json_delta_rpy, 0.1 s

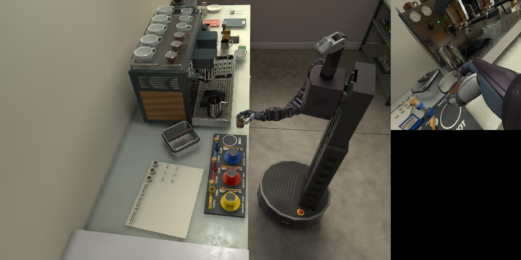R 418 140 83, 59 77 -26, 80 -61 0, 49, tips 13 10 104, 17 71 105, 4 71 105, -10 70 102, -23 68 92. Base. Camera 139 1193 1208, 33 -59 -74, -91 -41 -8

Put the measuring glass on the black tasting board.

{"arm": {"position": {"x": 0.9, "y": 15.1, "z": -3.9}, "rotation": {"roll": 0.0, "pitch": 0.0, "yaw": 0.7}, "grip": 0.42}}
